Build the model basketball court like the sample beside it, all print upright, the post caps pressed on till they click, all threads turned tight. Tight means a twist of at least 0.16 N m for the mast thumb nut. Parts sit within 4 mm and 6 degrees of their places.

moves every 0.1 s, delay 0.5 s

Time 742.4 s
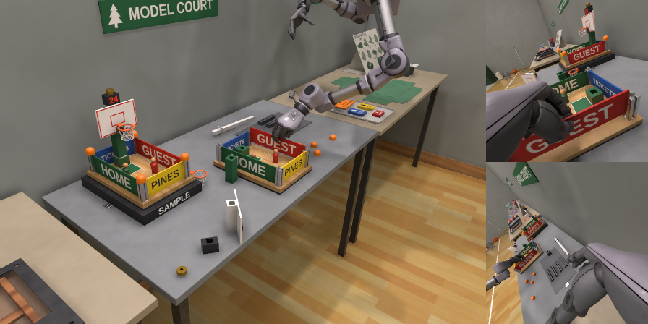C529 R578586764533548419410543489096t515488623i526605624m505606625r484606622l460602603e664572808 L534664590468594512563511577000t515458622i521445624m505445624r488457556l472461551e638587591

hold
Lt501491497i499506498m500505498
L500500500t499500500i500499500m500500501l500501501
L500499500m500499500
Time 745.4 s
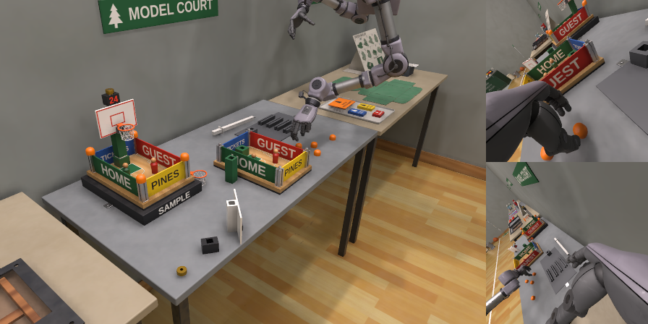C529 R577586764533548419410543489096t515488623i526605624m505606625r484606622l460602603e664572808 L561673618500600500564500577045t515483624i523423625m505423625r489460566l473462559e652595625

L500517500t500495500i500504500m500504500
L500514500
Lt500500501i500501500m500501500
L500502500t500493499i500503500m500503500r500500499
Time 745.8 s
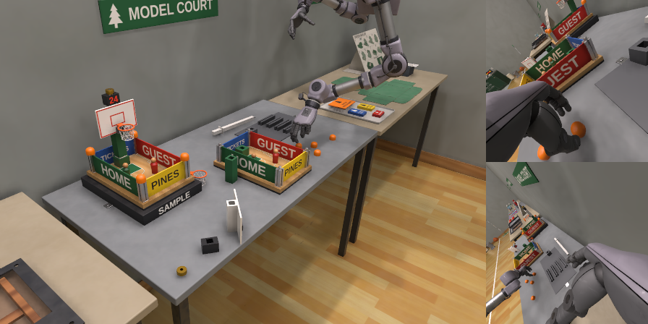C529 R577586764533548419410543489096t515488623i526605624m505606625r484606622l460602603e664572808 L561676618500600500564500577045t515483624i523423625m505423625r489460566l473462559e652596625

Lt500499500i500500501m500501500r500499500
L500500500t500496499i500504500m500504500r500499500
Lt500497500i500505500m500504500r500500501
Li499506499m500504500
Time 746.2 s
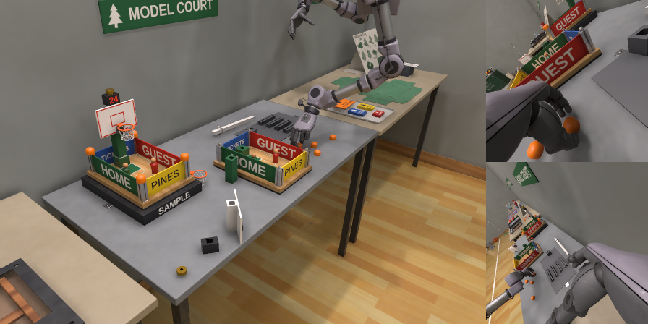C529 R577586764533548419410543489096t515488623i526605624m505606625r484606622l460602603e664572808 L561683618500600500564500577038t515479624i523427625m505426625r489460566l473462559e649597626

Li500505500m500504500
Lt500497500i500504500m500504500
Lt500497500i500504500m500504500
Lt500497500i500504500m500504500
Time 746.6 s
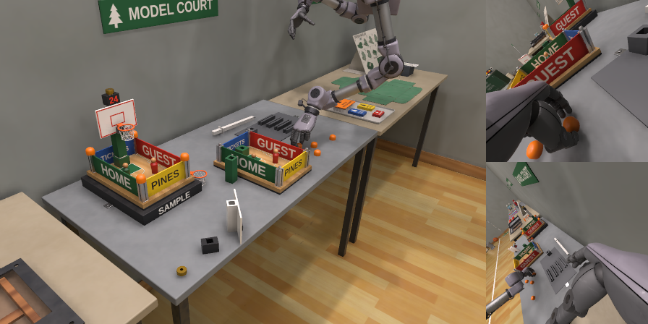C529 R577586764533548419410543489096t515488623i526605624m505606625r484606622l460602603e664572808 L561683618500600500564500577033t515476624i523429625m505429625r489459566l473462559e649597626

Lt500501500i500500501m500504500
Lt500493498i500503499m500502499r500500499
Lt502482495i499508497m500506497r500500497l500500498
Lt502475492i499511496m500509496
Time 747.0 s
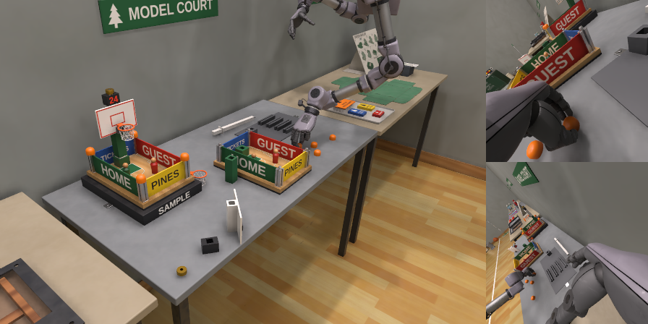C529 R577586764533548419410543489096t515488623i526605624m505606625r484606622l460602603e664572808 L561683618500600500564500577024t515473624i522435625m505434625r489460566l473462559e649597626

Lr500500497l500500497
L500496500t502477492i499512496m500512495r500500497
L500489500t503477492m500513495r500500497l500500498
L500479499t503476491i499513496r500500497l500500498
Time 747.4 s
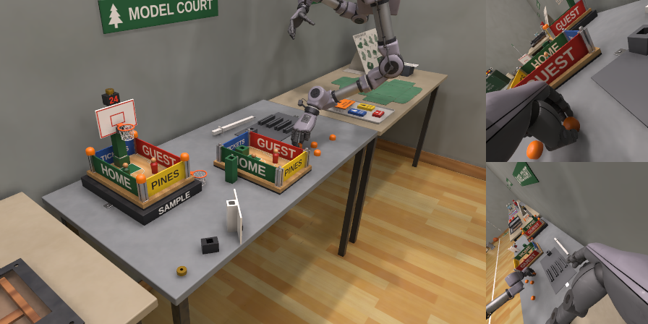C529 R577586764533548419410543489096t515488623i526605624m505606625r484606622l460602603e664572808 L561683618500600500564500577021t515472624i522436625m505436625r489460566l473462559e649597626

L499471497m500513494r500500497l500500498
L496467490t503475491m500514494l500500498
L493466480r500499497l500499498
L489471468t504475490i499514495l500499498
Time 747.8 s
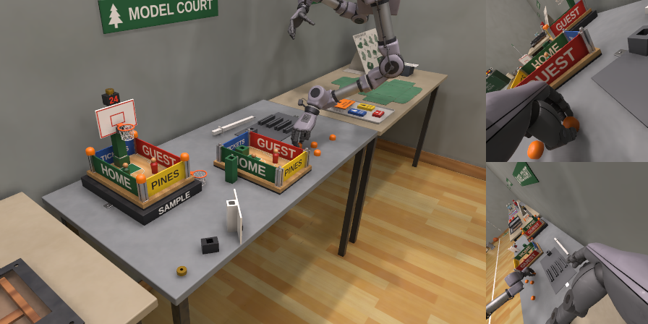C529 R577586764533548419410543489096t515488623i526605624m505606625r484606622l460602603e664572808 L561681618500600500564500577019t514470624i522437625m505435625r489460562l473462556e649597626

L485479459
L483484453m500515493r500499499l500499498
L482485451
L483486451
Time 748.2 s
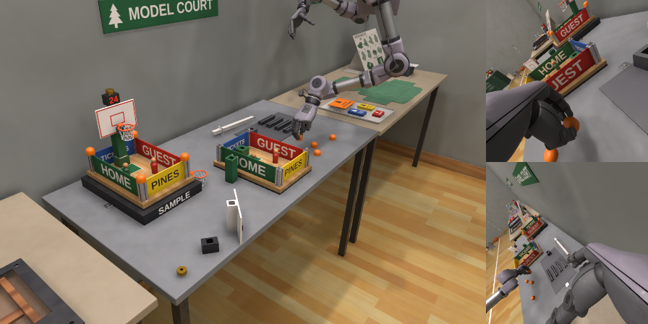C529 R577586764533548419410543489096t515488623i526605624m505606625r484606622l460602603e664572808 L560669615499600500564500577018t515470624i522437625m505435625r489460559l473462554e653595623

L482486451499499500500t503475491r500499499l500499500
L483486451
L482486450
L482486450
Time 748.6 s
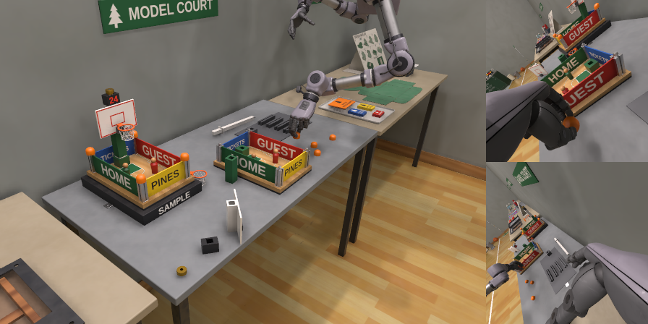C529 R577586764533548419410543489096t515488623i526605624m505606625r484606622l460602603e664572808 L554660597500600500564500577018t515469624i522437625m505435625r488458557l473461552e649590602

L483486452
L483486451500499500500
L482486450
L482486451
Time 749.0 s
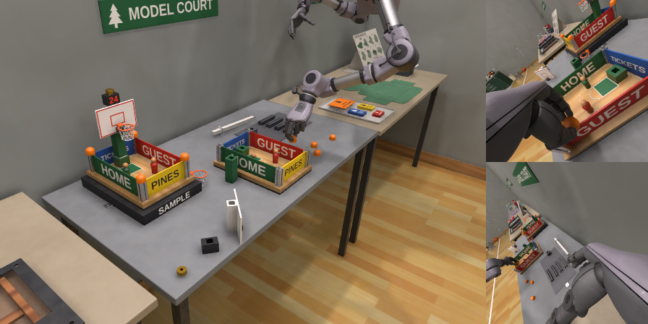C529 R578586764533548419410543489096t515488623i526605624m505606625r484606622l460602603e664572808 L547654577500600500564500577018t515470624i522437625m505435625r488457556l472460551e638577578

L483486452
L484493457
L487505465
L494516478
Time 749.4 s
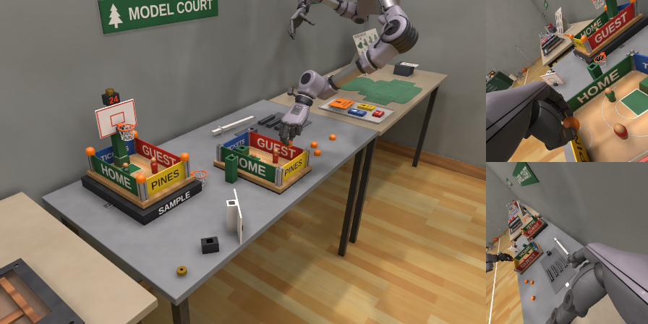C529 R577586764533548419410543489096t515488623i526605624m505606625r484606622l460602603e664572808 L540649555500600500563500578018t515470624i522437625m505436625r488457556l472460551e624556560

L498520492
L499516499
hold
hold
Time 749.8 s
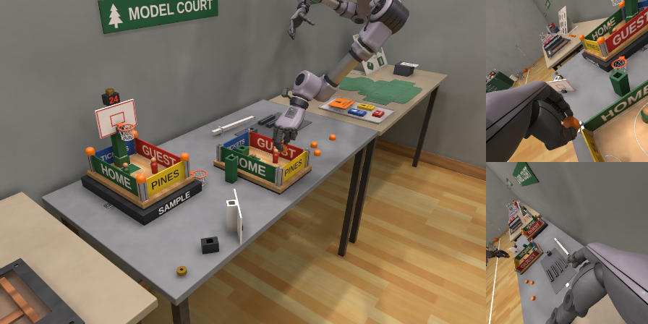C529 R577586764533548419410543489096t515488623i526605624m505606625r484606622l460602603e664572808 L533645536500600500563500578018t515470624i522437625m505436625r488457556l472460551e611541554

L500500500
hold
hold
hold
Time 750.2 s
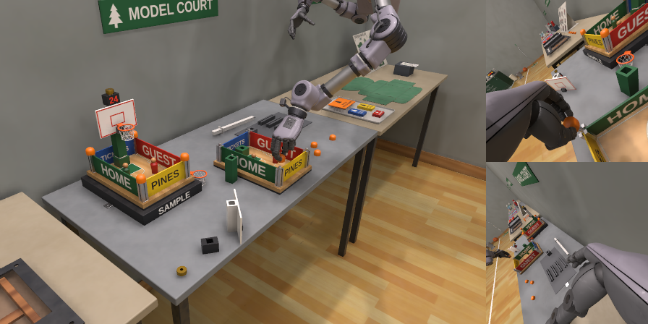C529 R578586764533548419410543489096t515488623i526605624m505606625r484606622l460602603e664572808 L532651532500600500563500578018t515470624i522437625m505436625r488457556l472460551e615556560

L499507501501500500500t504470488i499515495m500518491
L499513501501500501500t506463482i498519492m500521488
L500516502501500501500t506462481i498520492m500522488
L500514501t506461481i498521492m500524488
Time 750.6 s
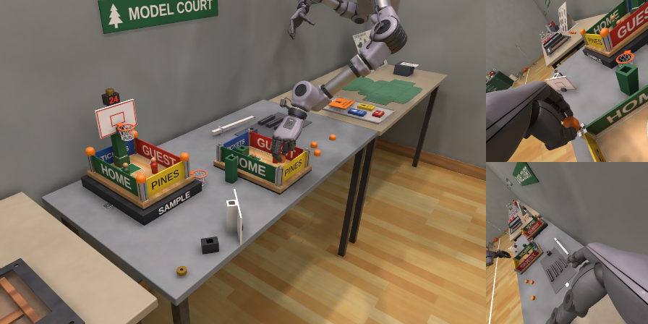C529 R577586764533548419410543489096t515488623i526605624m505606625r484606622l460602603e664572808 L532651532500600500563500578018t515470624i522437625m505436625r488457556l472460551e616557560

L499511500m500524487
L500508501
hold
L501502500
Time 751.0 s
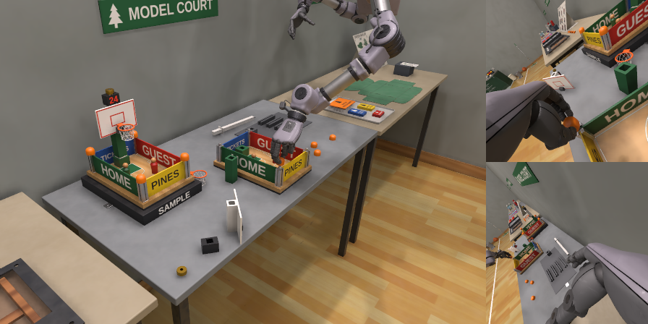C529 R577586764533548419410543489096t515488623i526605624m505606625r484606622l460602603e664572808 L532655532499600501563500578018t515469624i522437625m505435625r488457556l472460551e616561562

hold
hold
L504507501
L507511501
